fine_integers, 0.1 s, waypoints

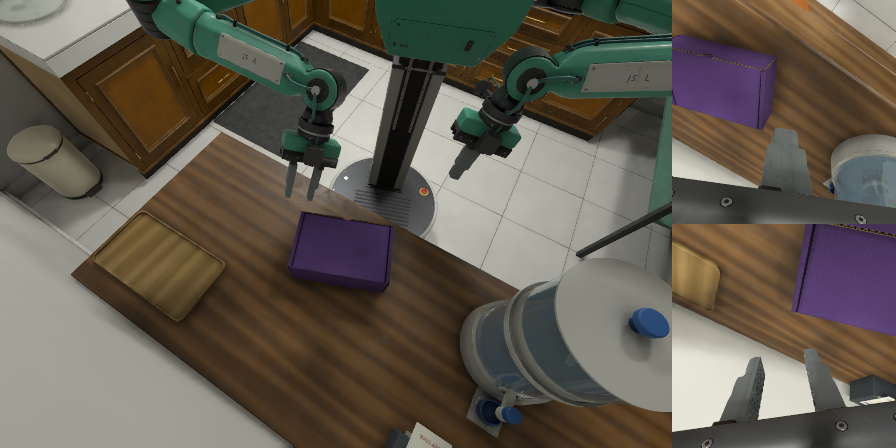R 557 -240 246, 58 -14 -81, -25 91 -33, 37. L 461 76 281, 30 -21 -93, 2 98 -22, 0. Base. Camera 903 -109 806, -46 -6 -89, -19 98 3
55691,-23982,24575,-4558,25009,-3386,3693,46053,7593,28080,-194,28167,-3133,0,0,0,0

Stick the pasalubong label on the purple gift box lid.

55661,-24240,24502,-4537,25014,-3364,3693,46031,7332,28104,-175,28165,-3109,41,383,2714,-146
